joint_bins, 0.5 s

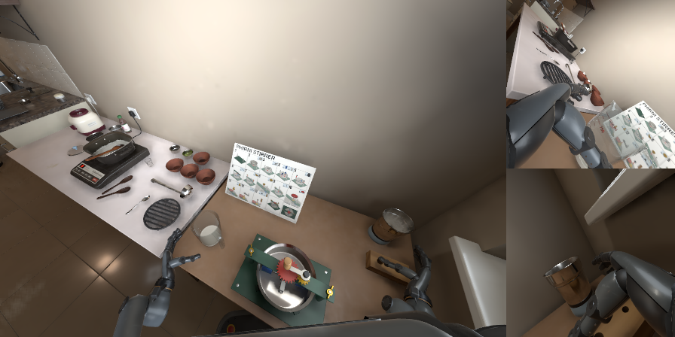R joints -35 13 16 86 36 22 60, 304 -583 106, 93 3 -37, 11 -97 20, 96, tips 17 -23 117, 30 116 117, 6 118 118, -19 117 115. L joints -29 5 10 86 139 -40 -46, 410 240 96, 68 -73 -4, -73 -68 2, 96, tips 17 26 116, 30 -119 116, 6 -120 117, -19 -119 114. Torso joints 808. Base. Head -4 46. Camera 130 -6 804, 69 -5 -72, -7 -100 0

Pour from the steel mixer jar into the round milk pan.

165 149 136 85 155 117 154 255 128 128 128 128 128 128 128 128 128 128 128 128 128 128 128 128 128 128 128 255 128 128 128 128 128 128 128 128 128 128 128 128 128 128 128 128 128 128
